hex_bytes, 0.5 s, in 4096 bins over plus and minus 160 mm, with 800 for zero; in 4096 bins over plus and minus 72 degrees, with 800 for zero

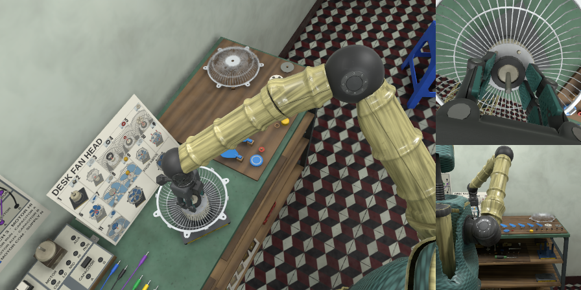R -196 1070 457, 0 100 0, 40 0 92, 50. Base. Camera 1201, -9 85 52, 99 11 0

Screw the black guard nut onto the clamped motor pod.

8027F28027FA7EEECDA37800800800
